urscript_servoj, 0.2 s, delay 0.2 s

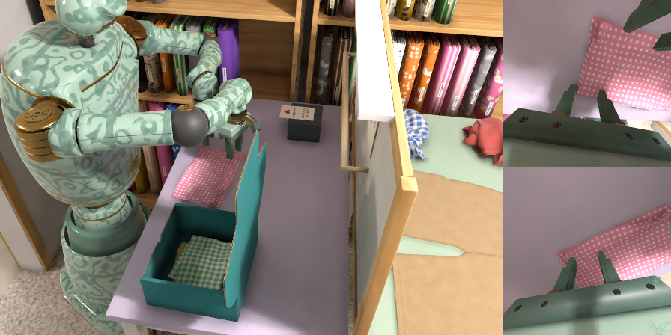R joints 103 -9 -106 76 -110 91 77, 445 102 64, -3 -4 -100, -34 -94 5, 40. L joints 68 50 -75 139 104 -117 117, 346 170 53, 5 -5 -100, -12 -99 4, 40. Torso joints 249. Base. Camera 669 -945 944, -12 74 -66, 99 16 0
servoj([1.8024, -0.1588, -1.8561, 1.3343, -1.9147, 1.5923, 1.3431]) # right
rq_move(162) # right
servoj([1.1890, 0.8705, -1.3068, 2.4267, 1.8225, -2.0466, 2.0367]) # left
rq_move(163) # left
set_torso([0.249])
set_base([0.000, 0.000, 0.0000])

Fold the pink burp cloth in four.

servoj([1.7838, -0.2870, -1.8819, 1.1730, -1.8857, 1.5949, 1.1005]) # right
servoj([1.1602, 0.8706, -1.3126, 2.4236, 1.7822, -2.0333, 2.0243]) # left
set_base([0.000, 0.000, 0.0001])
